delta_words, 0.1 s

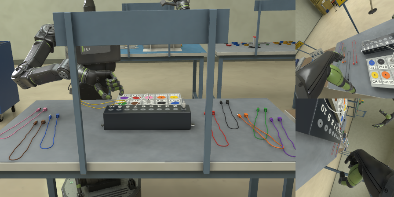R -131 350 1123, 59 45 -67, 77 -4 64, 18, tips 18 25 113, 16 72 116, 6 43 74, -10 40 66, -21 39 60. L 185 185 1508, 0 100 0, -39 0 92, 96, tips 15 12 123, 21 -106 124, 4 -106 125, -13 -107 122, -28 -104 102. Base. Camera 530, -1 31 95, 100 2 0

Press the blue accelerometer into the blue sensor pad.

R right 0 open 46t499466512i499532508m500500500r500500500l500500500 B500500500
